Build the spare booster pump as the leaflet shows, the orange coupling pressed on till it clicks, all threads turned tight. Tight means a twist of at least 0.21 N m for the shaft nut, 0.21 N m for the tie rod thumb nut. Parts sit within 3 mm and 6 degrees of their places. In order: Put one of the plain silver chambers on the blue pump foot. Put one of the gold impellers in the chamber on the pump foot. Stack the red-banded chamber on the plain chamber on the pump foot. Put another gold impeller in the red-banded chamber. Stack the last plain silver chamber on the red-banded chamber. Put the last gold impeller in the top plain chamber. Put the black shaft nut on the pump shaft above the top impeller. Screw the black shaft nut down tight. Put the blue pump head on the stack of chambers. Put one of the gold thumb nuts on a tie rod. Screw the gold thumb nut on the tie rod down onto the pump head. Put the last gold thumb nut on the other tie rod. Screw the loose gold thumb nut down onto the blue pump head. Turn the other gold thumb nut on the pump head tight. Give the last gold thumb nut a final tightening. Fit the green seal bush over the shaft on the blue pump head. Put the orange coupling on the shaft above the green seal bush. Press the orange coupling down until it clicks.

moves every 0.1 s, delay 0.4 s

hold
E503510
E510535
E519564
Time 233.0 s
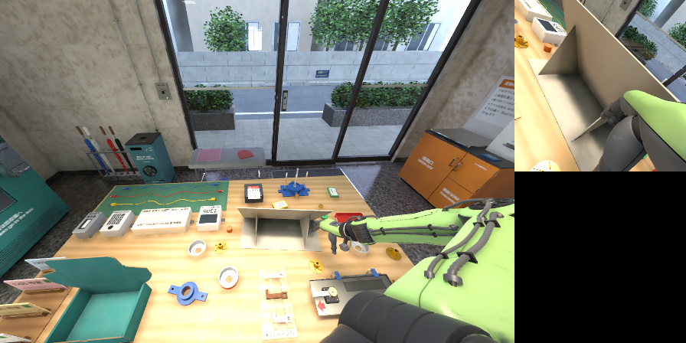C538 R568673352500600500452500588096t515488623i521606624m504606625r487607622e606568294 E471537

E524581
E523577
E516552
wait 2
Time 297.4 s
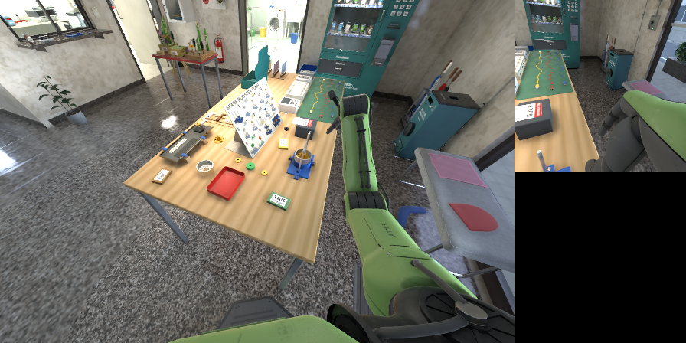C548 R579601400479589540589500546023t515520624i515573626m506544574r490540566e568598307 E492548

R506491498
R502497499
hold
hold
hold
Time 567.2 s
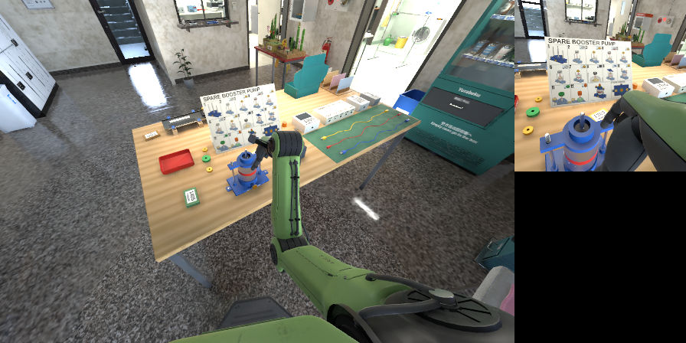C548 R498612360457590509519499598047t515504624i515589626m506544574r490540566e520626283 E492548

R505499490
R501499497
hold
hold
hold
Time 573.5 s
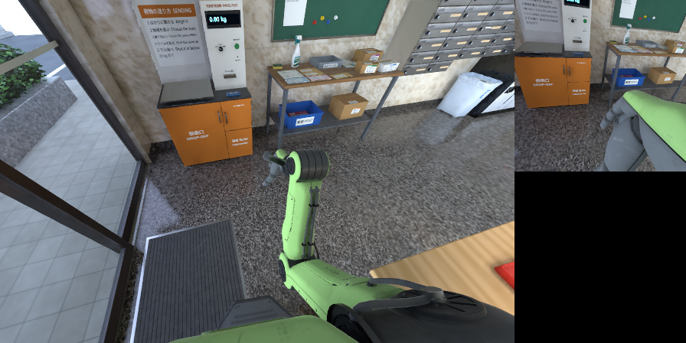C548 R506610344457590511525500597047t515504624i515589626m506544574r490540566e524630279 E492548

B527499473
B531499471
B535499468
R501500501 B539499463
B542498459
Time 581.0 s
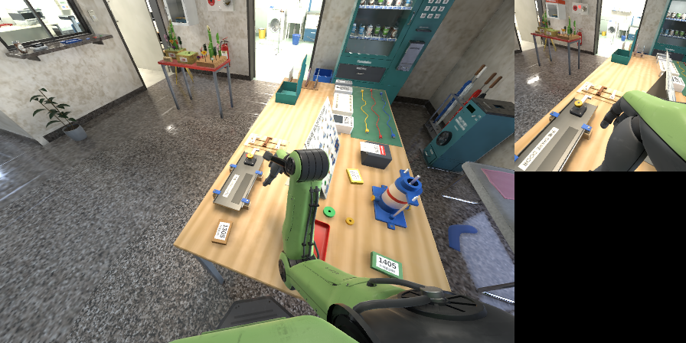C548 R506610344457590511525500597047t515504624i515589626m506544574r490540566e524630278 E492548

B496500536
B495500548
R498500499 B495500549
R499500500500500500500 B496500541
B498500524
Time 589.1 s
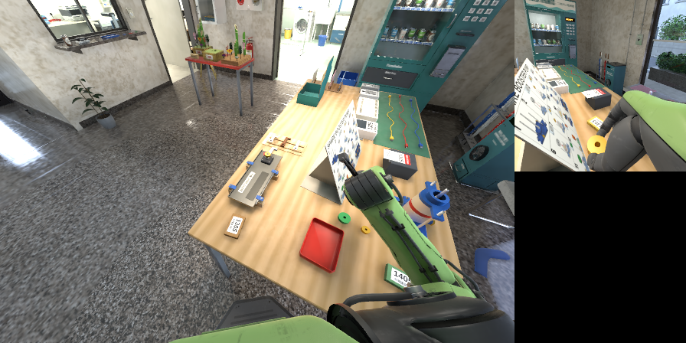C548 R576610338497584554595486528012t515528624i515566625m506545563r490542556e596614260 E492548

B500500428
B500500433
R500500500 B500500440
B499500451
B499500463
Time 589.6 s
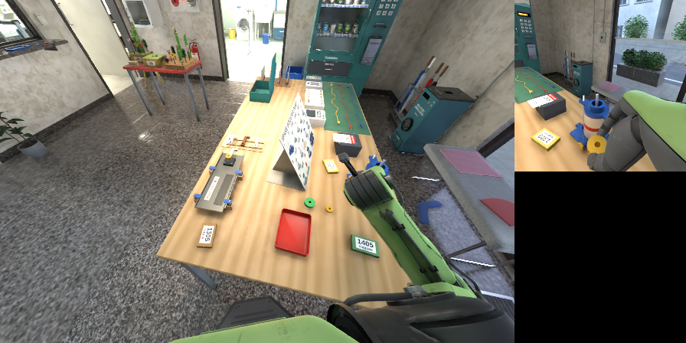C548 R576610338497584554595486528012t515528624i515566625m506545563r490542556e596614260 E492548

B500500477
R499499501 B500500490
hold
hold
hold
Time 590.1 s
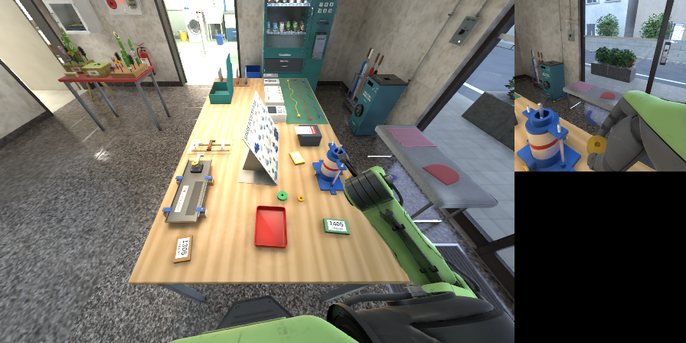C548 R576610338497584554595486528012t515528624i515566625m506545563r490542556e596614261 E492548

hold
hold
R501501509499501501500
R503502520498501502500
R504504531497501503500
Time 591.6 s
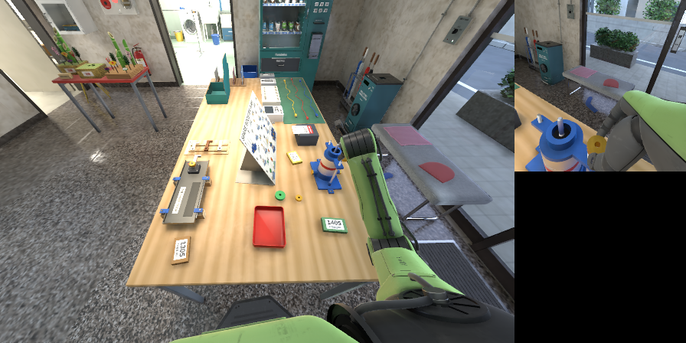C549 R581616370488590542596500528012t515528624i515566625m506545563r490542556e579615284 E492548

hold
R501503499501500499500
R501507498
R500508498
R500508499500499500500
R499508500
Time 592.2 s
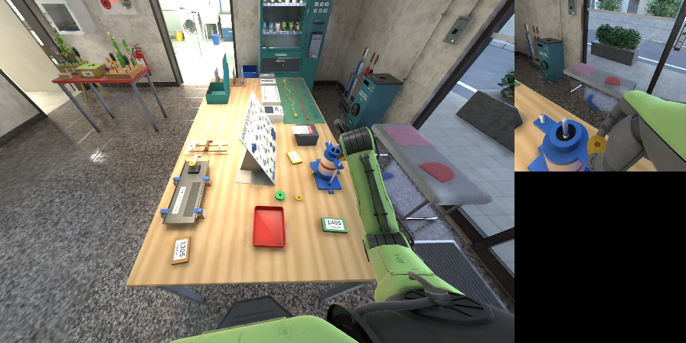C548 R581617372487590542596500528012t515528624i515566625m506545563r490542556e579616284 E492548

R500508500
R500508500
R500507500500499500500
R500504500
hold
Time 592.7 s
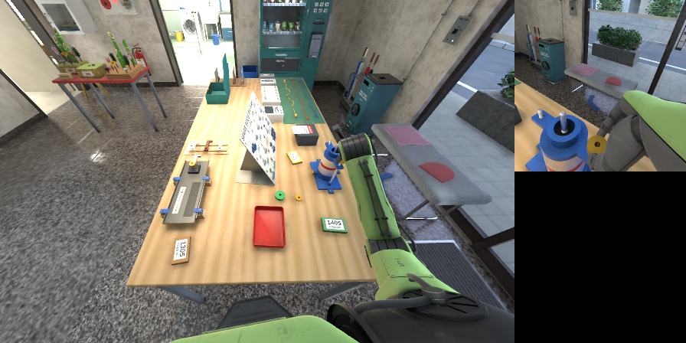C548 R581622372487590542596500529012t516528624i515566625m506545563r490542556e579617281 E492548

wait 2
Rt501516496i502485496m500500499r500501500
Rt500505499i500495499m500500499
Rt500499500i500501500m500500501r500499500
Rt500498500i500502500m500500501r500499500
Rt500498500i500502500
Ri500501500
hold
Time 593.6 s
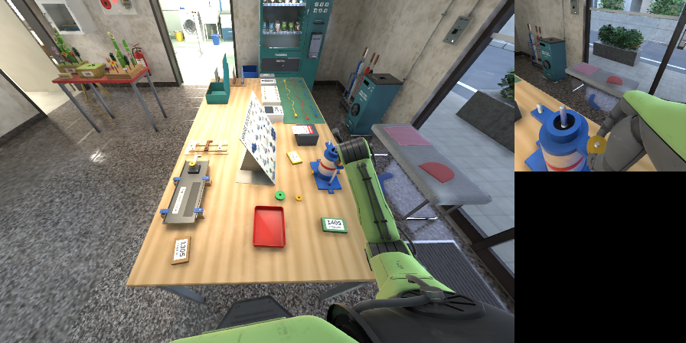C548 R581624372487590542595500530015t515526624i515567625m506545563r490542556e579618280 E492548

hold
R499500501
R498500508500498500500
R494499514500495500500t500499500m500500501r500500501
R484499509500493500500m500499502r500500502
R479500498500493500500m500499505r500499505
R491500489500498500500i500501500m500500506r500499505
R506500485500505500500m500500506r500499506
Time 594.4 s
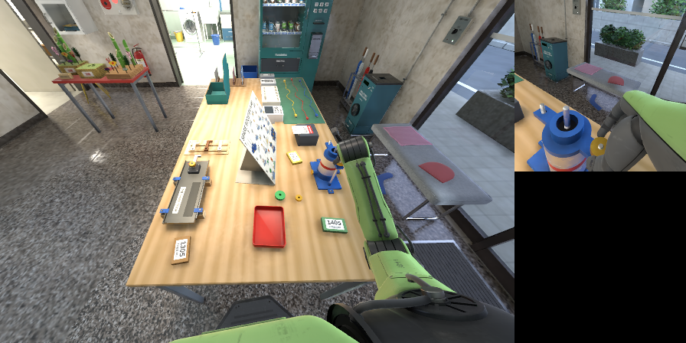C548 R580624375485590542594500534017t515524624i515569625m506545564r490542556e577618283 E492548

R509500481500506500500m500500504
R508500477500507500500
R523499485499511500500i499488499
R536499501499514500500i500486498
R522500513500507500500i500495499m500500501
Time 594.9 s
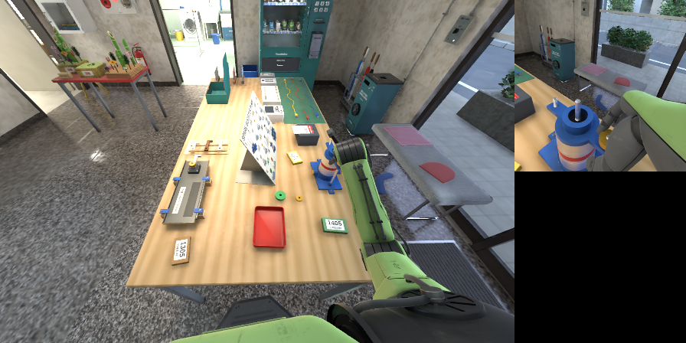C549 R577624370485590542594499535023t515524624i517580626m506544572r490540564e578619278 E492548

R499501517500497500500i500501500r500500501
R495501520500494500500t507506500
R496501521501494500500t511507500
R480502511501491500500t514513500
R466501497500488500500t510515499
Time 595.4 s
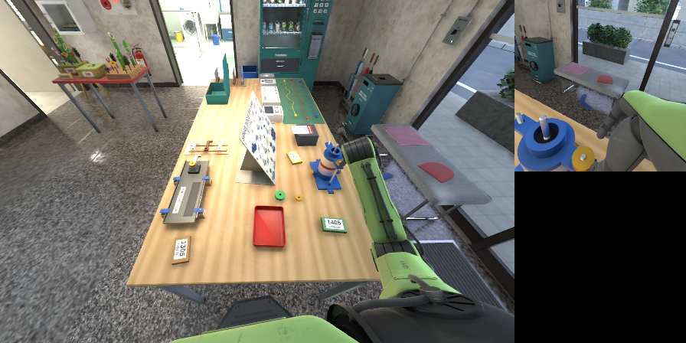C548 R586624372489590542597500525022t506518624i515568625m506543573r490540565e581617282 E492548

R479500486500494500500t502505499
R501498483501503500500t497499500m500500501
R508500481500506500500t496496501i499499500
R509501479499506500500
R523500487499511500500t499498500i498487498
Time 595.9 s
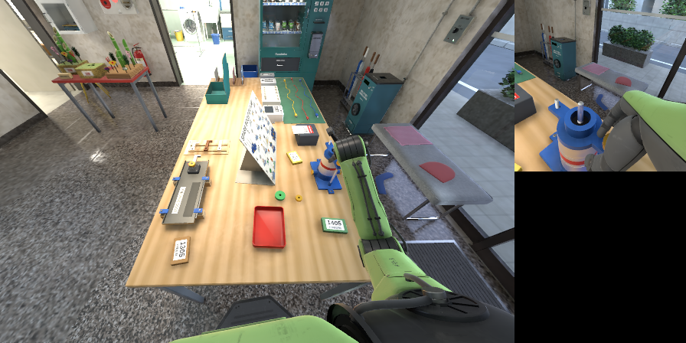C549 R575624373483590541592500538015t519527624i516571625m506543573r490540565e576619281 E492548

R535499501500514500500i499486498
R521499513500507500500i500496500
R499501517500497500500i500501501r500500501
R494501520500494500500t506506500
R496502521500494500500t511507501i500502500
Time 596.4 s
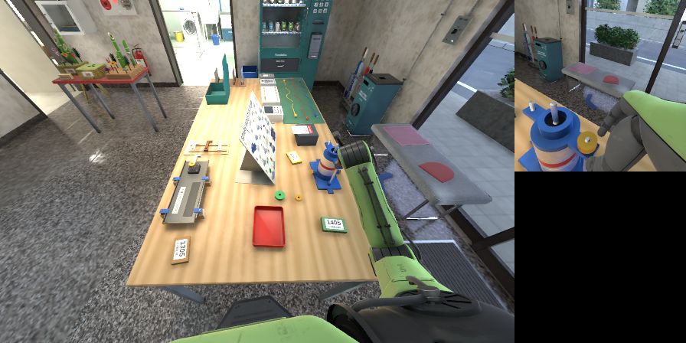C548 R586624369491590543597499523019t515522624i515569625m506543574r490540565e583617279 E492548

R480502511500491499500t514512501
R466501497500488500500t510515499
R479500486501494500500t502505499
R501498483501503500500t497499500
R508500482500506500500t496496500
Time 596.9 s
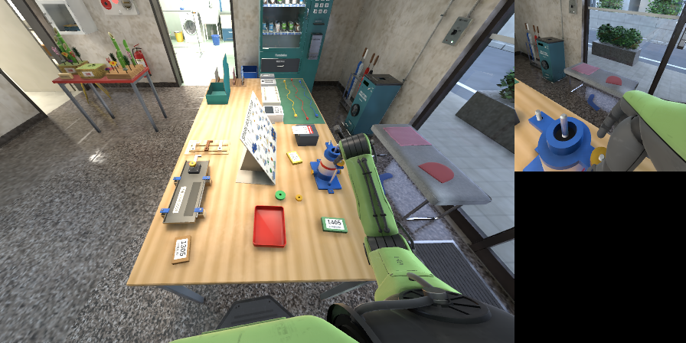C549 R581624376486590541594500533021t516521625i515570626m506544574r490540566e577617283 E492548

R508501479499506500500i498493499
R523500487499511500500i499487498
R535499502500514500500i499486498
R521499513500506500500i500496499
R499501516500497500500i500501500
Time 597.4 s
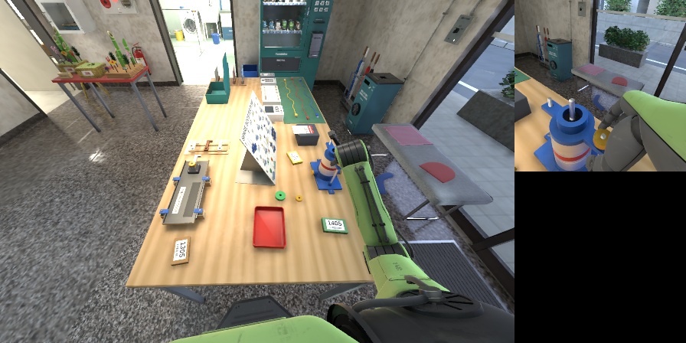C549 R578625368486590542594499533023t516524624i515580626m506544574r490540566e579619277 E492548

R495502519500494500500t506506501
R496502521500494500500t511507501i500502501
R480502512500491500500t513513500
R466501497500488500500t509515499
R479499486501494500500t502505499
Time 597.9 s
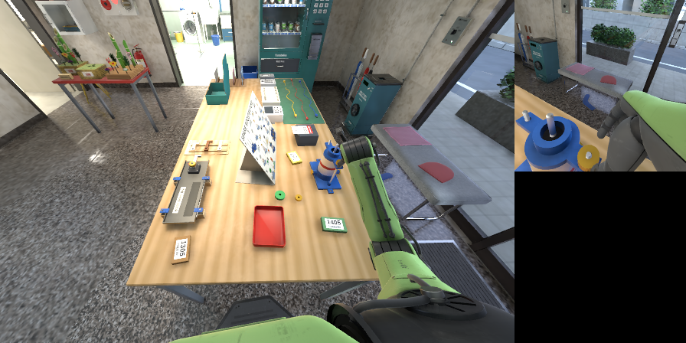C548 R585624374488590542596500527027t506514624i515569625m506543574r490540566e580617283 E492548

R501498483501503500500t498499500
R508501481499506500500t496496500
R508501479499507500500i499493498
R522499488500511500500i498487498
R535499502500514500500i499486498
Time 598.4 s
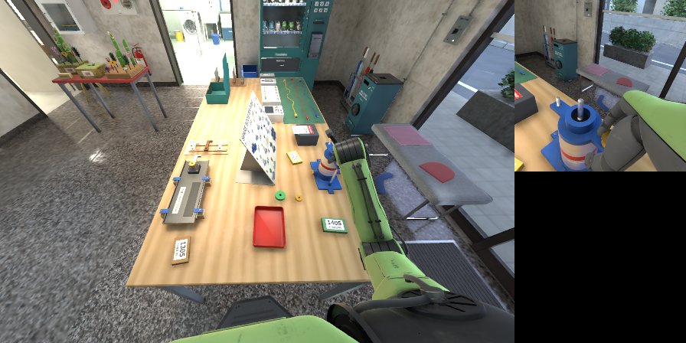C549 R577624372484589542593499537018t518526624i517576627m506543574r490540566e577619280 E492548

R521499513500506500500i500496499
R499501516500496500500i500501500
R495502520500494500500t506506500i500503501
R498502521500495500500t511507501
R493502512500495500500t514513500
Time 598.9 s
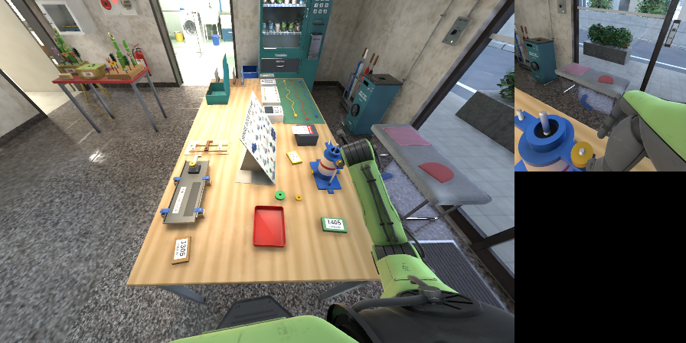C548 R587624370491590543598500522022t509519624i515567625m506543574r490540566e582617280 E492548

R488501500500495500500t510516499
R492500489500499500500t505511499
R498498485501502500500t498500500
R500499491t496497500
Rt494496500
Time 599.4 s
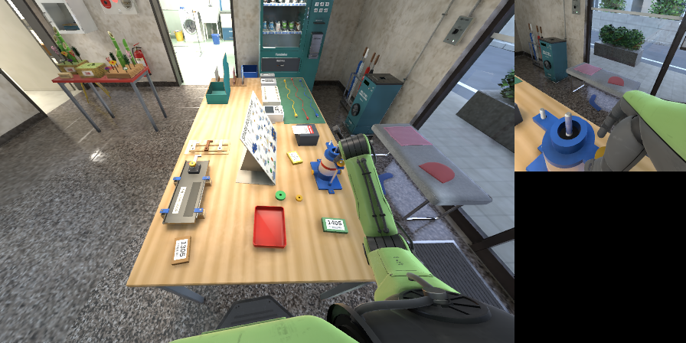C549 R582625375486590541595500532017t518525624i515570626m506543574r490540566e578617282 E492548

R501501500t495497500
Rt498499500
hold
Rt501500500
R498500504499499500500
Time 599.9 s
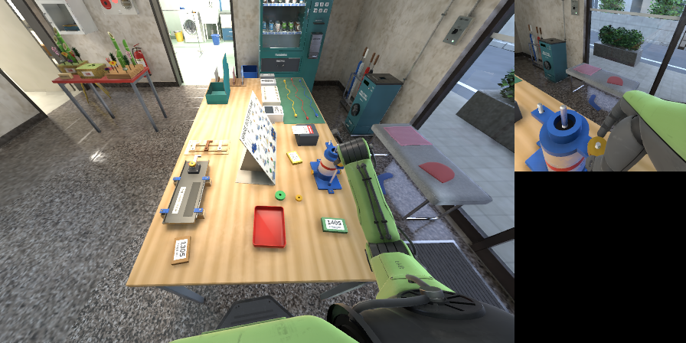C548 R581625372487590542595499531019t515523624i515570626m506543574r490540566e579618280 E492548

R496500512499497501500
R489500511499495500500
R478500502500492500500
R483499493
R500500488500502500500
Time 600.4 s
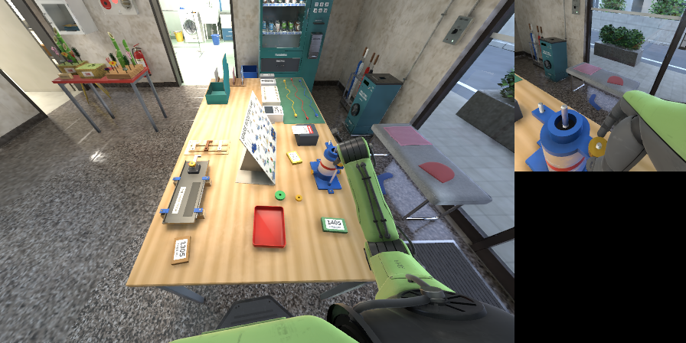C548 R581625374486590541595500532019t515523624i515570626m506543574r490540566e578618282 E492548

R509501483500506500500
R506500477499506500500
R514500480499509500500i499490498
R532499494500514500500i499483498
R531499508500511500500i500489498
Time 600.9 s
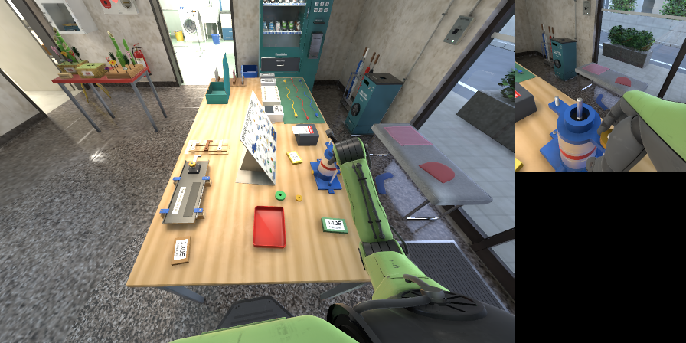C549 R577625371484590541593500536023t515523624i517579627m506543574r490540566e577619279 E492548

R509501515499501500500i500499500
R495501518500495500500i500503501
R497501521501494500500t508505500
R489502517500493500500t511509500
R471503504500488500500t510514500
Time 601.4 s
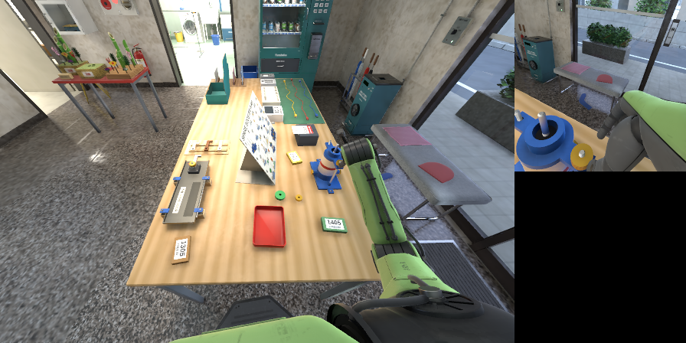C548 R586624371490590542597500523021t508519624i515567624m506543574r490540566e581617281 E492548

R470501491501490500500
R492498483501500500500t499501500
R506498482500506500500t497498500
R506500479499506500500t497497500i499494499
R513500482499508500500i498488498
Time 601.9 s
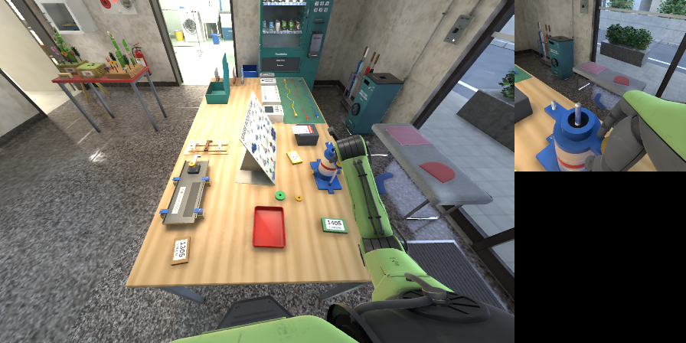C549 R575625374483590540592500538016t518526624i515571626m506543574r490540566e575619281 E492548

R531499494500514500500i499484498
R531499508500511500500i500490498
R509501515499501500500i500499500
R495500518500494500500i500503501
R497501521500494500500t508505500
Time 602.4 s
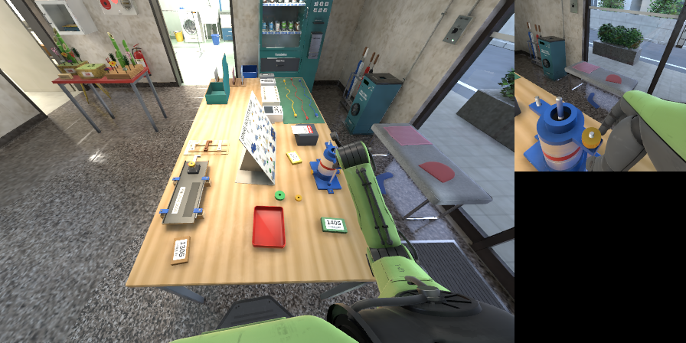C548 R584625368489590543597500524018t515524624i515569625m506543574r490540566e581618279 E492548

R490502516500493500500t510509500
R470502504500488500500t510514499
R470501491501490500500
R492498484501500500500t499501500
R506499482500505500500t497498501
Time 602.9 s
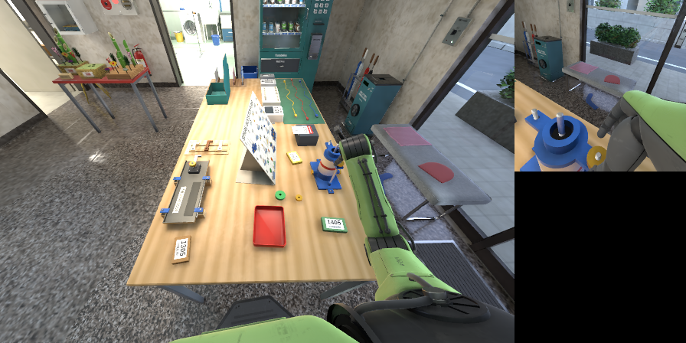C548 R583625376486590541595501530023t514519625i515570626m506543574r490540566e578617284 E492548

R506502479499506500500
R514500481499508500500t499498500i499488498
R531499494499514500500i499484498
R530499508500511500500
R509501515500501500500i499500500
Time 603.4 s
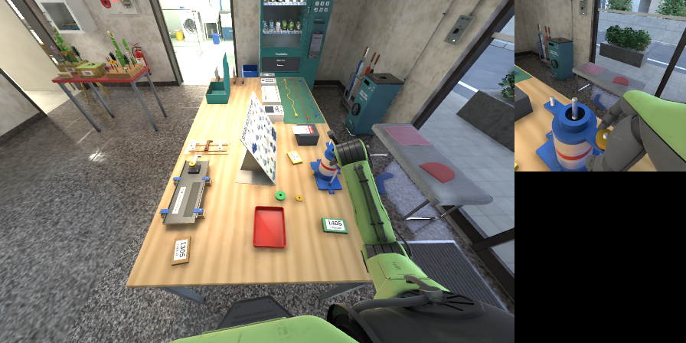C549 R577625369485590541594500534024t516524625i516583627m506543574r490540566e578620277 E492548

R496501518500495500500
R497502521500494500500t507507500
R489501517500493500500t510510500i500501500
R470502504500488500500t510515499
R470500491501490500500t505510499
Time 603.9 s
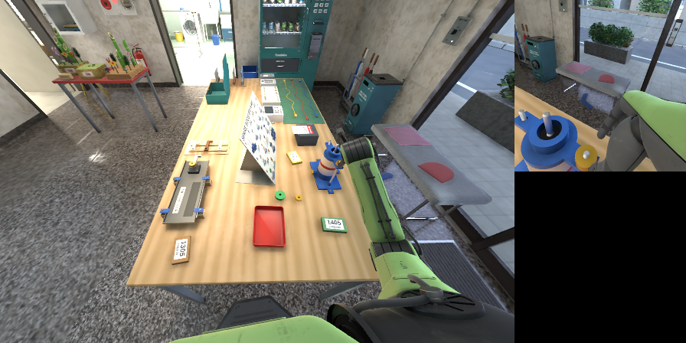C548 R585625373489590542597500526025t507516624i515569625m506543574r490540566e580617282 E492548

R492498484501500500500t499500500
R506499482500505500500
R506502478498506500500t497496501
R515501480499509500500i499489499
R532499493500514500500t499499500i499484499
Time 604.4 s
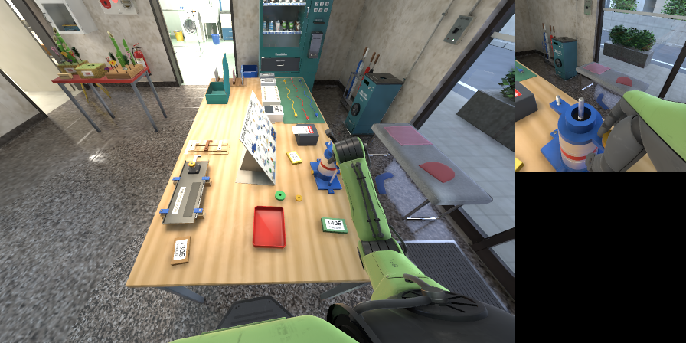C549 R576624373484589542593500537017t518527624i517574626m506543574r490540566e576620281 E492548

R530499508500511500500i500491499
R508501516500501500500i500499500
R495501518500494500500i500502500
R496501521500494500500t509504500
R489502517500493500500t512507500
